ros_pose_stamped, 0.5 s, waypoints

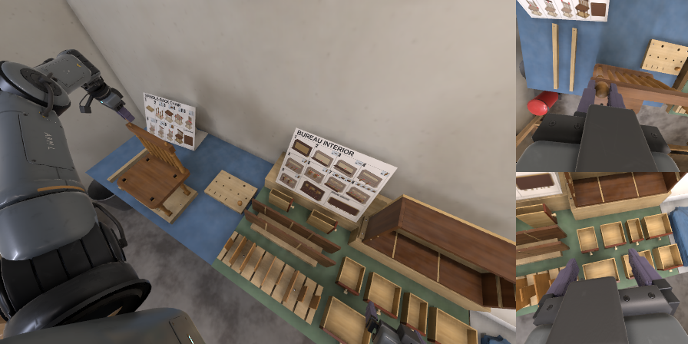R 410 -248 386, 60 -3 -80, 19 -97 18, 94. L 235 902 468, 17 4 -99, 26 -97 1, 26. Base. Head 46 57. Camera 209 50 997, 38 39 -84, 72 -69 0
right_pose: {position: {x: 0.4096, y: -0.2478, z: 0.3859}, orientation: {x: 0.942, y: 0.119, z: 0.311, w: 0.054}}
right_gripper: {position: 0.0940}
left_pose: {position: {x: 0.2353, y: 0.9023, z: 0.4677}, orientation: {x: -0.988, y: -0.130, z: -0.086, w: 0.008}}
left_gripper: {position: 0.0260}
base: {forward: 0.0000, left: 0.0000, turn_left: 0.000}
head: {pan: 0.804, tilt: 0.995}

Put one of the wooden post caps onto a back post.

left_pose: {position: {x: 0.2324, y: 0.9038, z: 0.4651}, orientation: {x: -0.987, y: -0.131, z: -0.087, w: 0.009}}
left_gripper: {position: 0.0000}
head: {pan: 0.806, tilt: 0.995}
